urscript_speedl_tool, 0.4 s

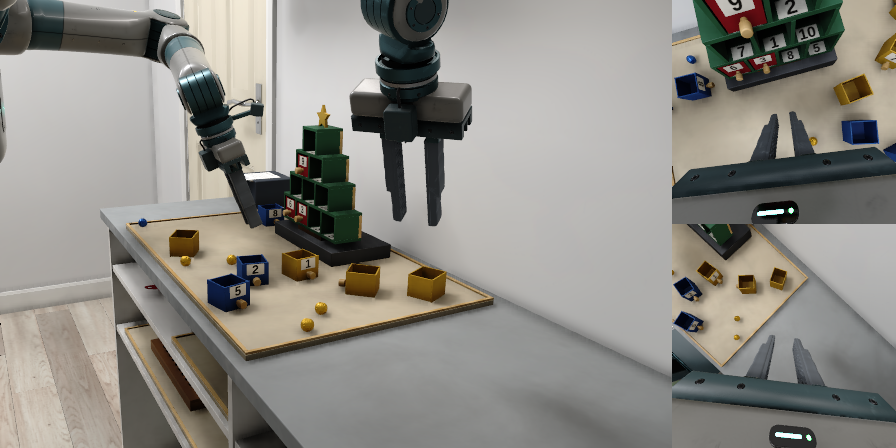R 108 188 763, 16 93 34, 91 0 -42, 34. L -153 316 1178, 33 93 14, 40 0 -92, 21. Base. Camera 395, 1 26 96, 100 -3 0

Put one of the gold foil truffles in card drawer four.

speedl(in_tool([0.000, 0.000, 0.000, 0.00, 0.00, 0.00]), a=5) # right
rq_move(187) # right
speedl(in_tool([-0.207, 0.073, -0.058, -0.05, -0.57, 0.39]), a=5) # left
rq_move(186) # left
set_base([0.000, 0.000, 0.000])
